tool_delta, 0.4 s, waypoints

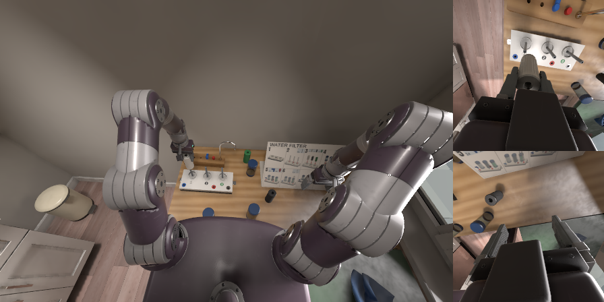R 390 653 284, 0 100 0, 100 0 -7, 94. L -201 674 449, 1 100 0, 100 -1 -7, 43. Base. Camera 939, 0 81 59, 100 0 0

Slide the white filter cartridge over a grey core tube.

R500500500 L515482513501501500490 B500500500
